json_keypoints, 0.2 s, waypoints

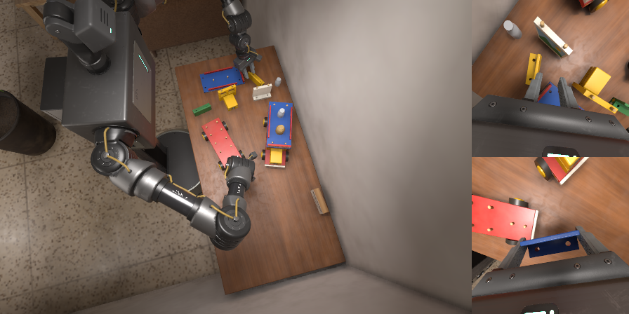R 453 -243 139, 19 9 -98, 77 -63 9, 95. L 526 263 123, 23 -22 -95, -78 -62 -5, 32. Camera 402 -460 1310, 2 24 -97, 100 -7 0
{"right": {"points": [430.3, -254.0, 256.2, 407.9, -207.2, 133.6, 497.3, -279.4, 144.0]}, "left": {"points": [497.7, 289.8, 236.5, 505.3, 246.5, 121.8, 546.2, 279.0, 124.1]}}

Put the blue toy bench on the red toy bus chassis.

{"right": {"points": [410.3, -201.3, 254.6, 368.8, -160.1, 137.3, 469.3, -191.8, 138.0]}, "left": {"points": [520.8, 326.7, 204.5, 526.1, 278.6, 91.6, 567.0, 311.2, 91.8]}}
